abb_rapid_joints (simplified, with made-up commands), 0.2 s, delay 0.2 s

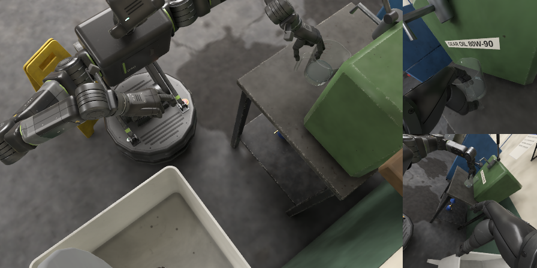R joints 141 52 -82 110 131 -70 -7, 392 -93 1078, 4 13 -99, 26 96 13, 96, tips 15 -12 123, 23 106 124, 6 106 125, -10 40 66, -21 39 60. L joints 134 86 -94 118 -119 92 -97, 491 473 949, 28 -6 -96, -58 -80 -12, 41, tips 15 -18 124, 24 -74 125, 7 -74 125, -10 -41 56, -22 -41 51. Torso joints 127. Camera 811 -218 1978, -28 20 -94, 60 80 -1
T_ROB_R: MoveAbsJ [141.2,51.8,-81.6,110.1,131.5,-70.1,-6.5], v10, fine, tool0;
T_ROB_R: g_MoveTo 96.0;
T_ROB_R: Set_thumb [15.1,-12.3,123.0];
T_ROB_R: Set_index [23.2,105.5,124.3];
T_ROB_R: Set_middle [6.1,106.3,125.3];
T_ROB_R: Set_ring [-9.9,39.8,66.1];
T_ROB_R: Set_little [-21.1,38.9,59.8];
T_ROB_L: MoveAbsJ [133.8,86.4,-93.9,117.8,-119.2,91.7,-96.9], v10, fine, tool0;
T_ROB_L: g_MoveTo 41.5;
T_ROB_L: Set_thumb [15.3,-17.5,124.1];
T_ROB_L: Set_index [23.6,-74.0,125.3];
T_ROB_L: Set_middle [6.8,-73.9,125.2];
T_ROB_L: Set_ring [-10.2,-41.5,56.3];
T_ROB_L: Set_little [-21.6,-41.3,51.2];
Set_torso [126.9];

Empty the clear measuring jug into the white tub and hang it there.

T_ROB_R: MoveAbsJ [141.2,51.8,-81.7,110.2,131.4,-70.0,-6.6], v10, fine, tool0;
T_ROB_R: Set_thumb [14.9,-12.0,123.1];
T_ROB_R: Set_index [22.6,105.6,124.3];
T_ROB_R: Set_middle [5.4,106.3,125.3];
T_ROB_R: Set_ring [-9.9,40.1,66.1];
T_ROB_R: Set_little [-21.4,39.1,60.1];
T_ROB_L: MoveAbsJ [141.4,76.0,-100.7,129.5,-115.2,101.4,-76.9], v300, fine, tool0;
T_ROB_L: g_MoveTo 26.6;
T_ROB_L: Set_thumb [18.3,-53.5,113.0];
T_ROB_L: Set_index [22.1,-55.1,120.3];
T_ROB_L: Set_middle [5.7,-55.9,119.2];
T_ROB_L: Set_ring [-10.5,-42.7,55.8];
T_ROB_L: Set_little [-21.2,-41.3,51.2];
